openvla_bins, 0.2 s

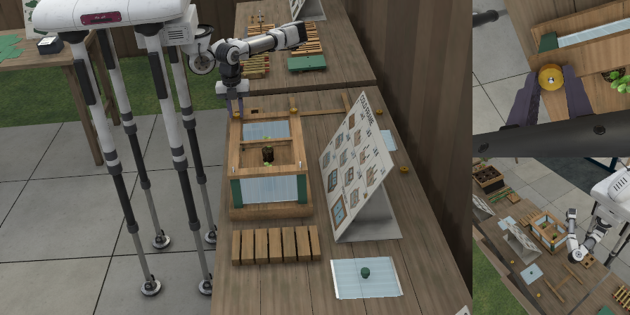R 0 -154 1762, 12 82 56, 99 -6 -13, 26. Base. Camera 1058, -11 -82 -56

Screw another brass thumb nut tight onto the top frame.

128 128 128 122 85 99 86 128 128 128
